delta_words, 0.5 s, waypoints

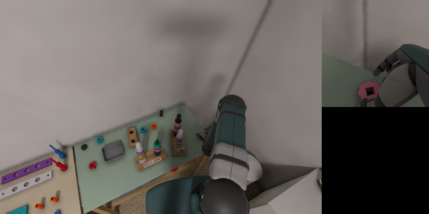R 294 994 539, -31 80 50, 85 1 52, 34, tips 15 13 125, 15 80 125, 6 43 74. Base. Camera 1033, 0 78 63, 100 0 0

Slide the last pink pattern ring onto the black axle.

R right 1 down 22 near 1 tipaway 1 cw 1 tipleft 1 open 1t500500500i500501500m500500500 B500500500
